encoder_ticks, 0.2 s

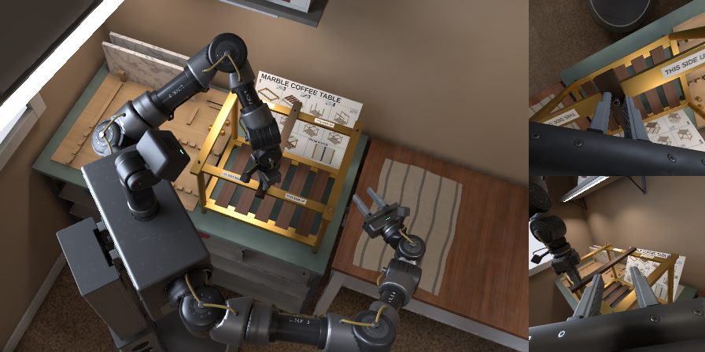R joints 93 43 -116 79 19 53 -89, 625 -151 526, 1 99 -14, 100 -1 -1, 40. L joints 119 5 -128 117 -46 12 -163, 438 84 382, 0 0 -100, -1 100 0, 18. Torso joints 922. Base. Camera -25 -571 1849, 28 40 -87, 87 -49 5
3106,2535,723,2946,2269,2648,1037,40,3404,2105,588,3378,1519,2182,195,18,922,0,0,2048

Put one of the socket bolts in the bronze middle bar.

3106,2536,723,2947,2269,2648,1036,40,3403,2104,589,3379,1519,2180,197,21,922,0,0,2048
